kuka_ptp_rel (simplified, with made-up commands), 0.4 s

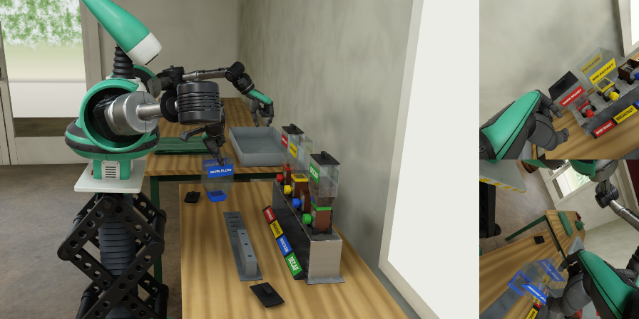R joints 115 47 -116 136 88 -25 -23, 312 30 1042, 34 20 -92, -28 95 10, 36, tips 16 12 124, 15 80 125, 6 45 63, -10 42 56, -22 41 51. L joints 97 67 -83 118 67 -75 51, 501 228 1118, 3 1 -100, -100 3 -3, 12, tips 15 -27 124, 15 -65 125, 7 -43 74, -10 -40 66, -22 -39 60. Torso joints 318. Base. Camera 196 -1385 1484, 13 95 -30, 99 -13 2

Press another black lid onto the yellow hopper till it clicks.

R: PTP_REL {A1 5.46, A2 7.32, A3 1.74, A4 2.34, A5 -6.25, A6 -6.20, A7 17.92}
R: GRIP(20.5)
L: PTP_REL {A1 -6.06, A2 17.29, A3 -2.33, A4 11.38, A5 -4.01, A6 8.23, A7 -4.87}
L: GRIP(12.9)
L: SET_little({little_x 0.8, little_y 0.3, little_z 1.0})
